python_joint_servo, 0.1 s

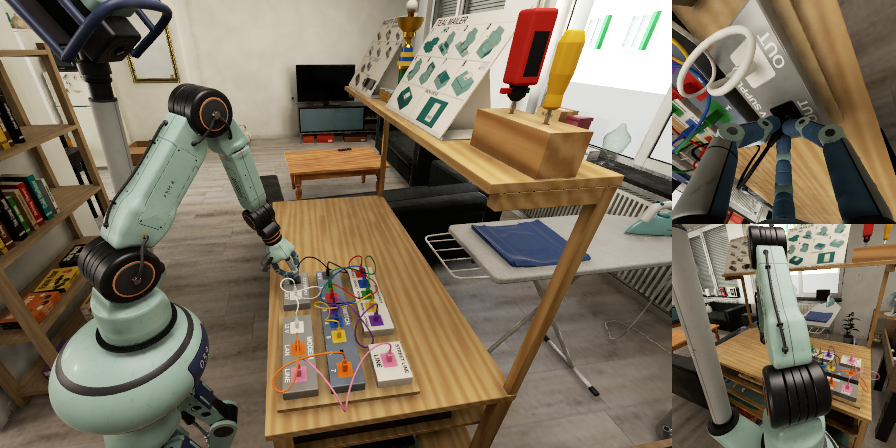R joints -45 32 129 -86 19 11, 348 261 893, 36 -2 -93, -42 89 -18, 6, tips 0 -13 146, 6 3 143, -12 6 146. Torso joints 316. Base. Camera 358 -597 1580, 13 86 -50, 99 -15 0
arm.servo_j([-0.781, 0.553, 2.252, -1.503, 0.325, 0.187])
arm.gripper.move(0.006)
arm.move_thumb(0.000, -0.013, 0.146)
arm.move_index(0.006, 0.003, 0.143)
arm.move_middle(-0.012, 0.006, 0.146)
torso.move(0.316)
base.move(0.000, 0.000, 0.000)

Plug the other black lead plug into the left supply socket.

arm.servo_j([-0.783, 0.555, 2.252, -1.500, 0.325, 0.187])
arm.gripper.move(0.000)
arm.move_thumb(-0.001, -0.004, 0.142)
arm.move_index(0.007, 0.002, 0.143)
arm.move_middle(-0.004, -0.002, 0.141)
